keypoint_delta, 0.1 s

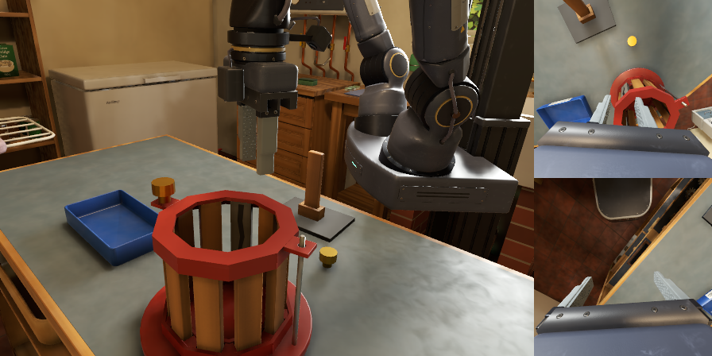R -32 158 991, 0 100 0, -1 0 -100, 110. L -9 167 452, 0 100 0, 44 0 -90, 42. Base. Camera 1180, 1 40 92, 100 -3 0

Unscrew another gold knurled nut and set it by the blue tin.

R500500500 L483491494471500493524500506 B500500500
